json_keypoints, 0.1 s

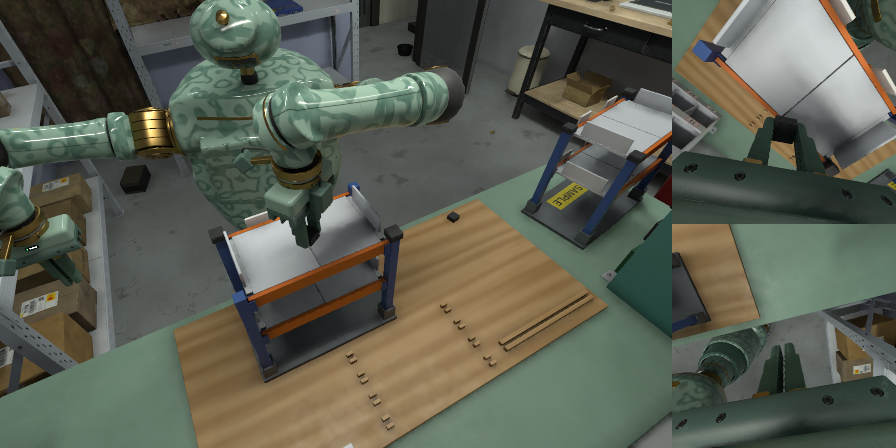R 392 -380 292, 0 0 -100, 25 -97 0, 4. L 470 60 376, -1 1 -100, -75 66 1, 26. Base. Camera 883 43 813, -69 11 -71, 20 98 -5
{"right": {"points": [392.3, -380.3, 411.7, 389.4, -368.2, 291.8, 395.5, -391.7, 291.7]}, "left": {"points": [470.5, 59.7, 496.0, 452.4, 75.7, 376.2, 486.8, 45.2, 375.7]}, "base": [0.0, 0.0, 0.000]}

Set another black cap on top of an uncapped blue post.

{"right": {"points": [392.2, -380.2, 411.8, 389.0, -366.6, 291.9, 395.8, -392.8, 291.7]}, "left": {"points": [497.0, -0.8, 494.4, 491.7, 8.2, 374.4, 502.9, -8.5, 374.4]}}
